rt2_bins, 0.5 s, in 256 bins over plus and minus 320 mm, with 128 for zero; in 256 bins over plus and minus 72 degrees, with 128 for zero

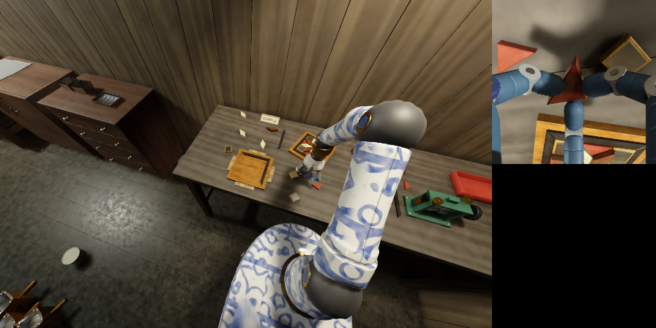R 513 37 853, 0 -1 -100, 64 77 0, 19, tips 0 -19 132, 14 8 132, -15 8 132. Base. Camera 7 175 1582, 52 19 -83, 34 -94 0

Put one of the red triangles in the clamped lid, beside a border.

0 120 184 128 128 128 180 228 128 128 128 128 128 128 128 128 128 128 128 128
